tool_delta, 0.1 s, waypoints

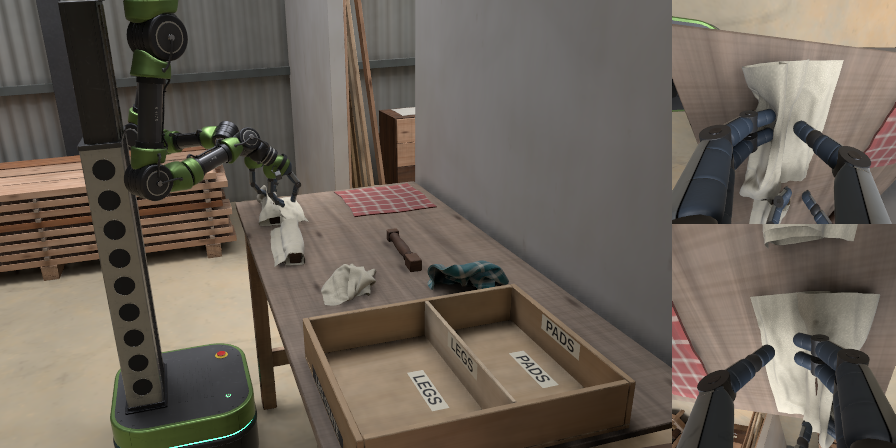R -185 620 1907, 19 98 10, -96 21 -20, 20, tips 0 -19 146, 12 19 147, -12 18 147. L -259 626 2047, 28 96 -4, 94 -26 24, 20, tips 0 19 145, 12 -18 147, -12 -18 146. Base. Camera 685, -2 35 94, 100 4 0

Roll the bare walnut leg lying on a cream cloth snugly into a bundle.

R489498497500500500499t500500500i500500500m500500500 L499506493499500500501t500500500i500499500m500500500 B500499500
